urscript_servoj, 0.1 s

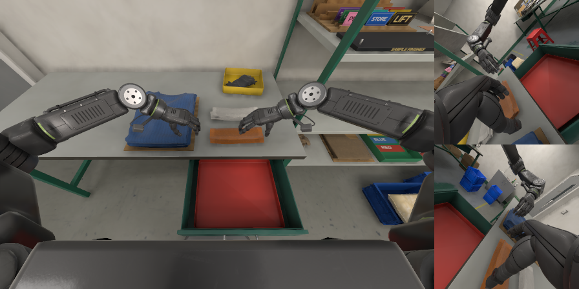R joints 86 59 -94 107 124 -49 -60, 467 -135 278, 7 19 -98, -1 98 19, 81, tips 13 -11 103, 18 89 104, 4 90 105, -10 90 102, -23 86 87. L joints 74 55 -79 108 113 -53 -51, 465 106 278, 7 -19 -98, 2 98 -19, 52, tips 13 -7 104, 18 -71 105, 3 -72 105, -11 -72 102, -23 -74 92. Torso joints 663. Base. Head 0 54. Camera 126 1 684, 58 0 -82, 0 -100 0
servoj([1.4990, 1.0381, -1.6416, 1.8663, 2.1628, -0.8527, -1.0551]) # right
rq_move(0) # right
set_thumb([0.013, -0.011, 0.103]) # right
set_index([0.018, 0.089, 0.104]) # right
set_middle([0.004, 0.090, 0.105]) # right
set_ring([-0.010, 0.090, 0.102]) # right
set_little([-0.023, 0.086, 0.087]) # right
servoj([1.2931, 0.9628, -1.3783, 1.8863, 1.9681, -0.9208, -0.8881]) # left
rq_move(91) # left
set_thumb([0.013, -0.007, 0.104]) # left
set_index([0.018, -0.071, 0.105]) # left
set_middle([0.003, -0.072, 0.105]) # left
set_ring([-0.011, -0.072, 0.102]) # left
set_little([-0.023, -0.074, 0.092]) # left
set_torso([0.663])
set_base([0.000, 0.000, 0.0000])
set_head([-0.0014, 0.9511])

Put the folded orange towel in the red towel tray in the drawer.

servoj([1.5034, 1.0395, -1.6434, 1.8765, 2.1572, -0.8488, -1.0461]) # right
set_little([-0.024, 0.088, 0.086]) # right
servoj([1.2923, 0.9713, -1.3769, 1.8946, 1.9692, -0.9196, -0.8888]) # left
set_middle([0.003, -0.071, 0.105]) # left
set_ring([-0.010, -0.072, 0.102]) # left
set_little([-0.023, -0.073, 0.092]) # left
set_base([0.037, -0.036, 0.0000])
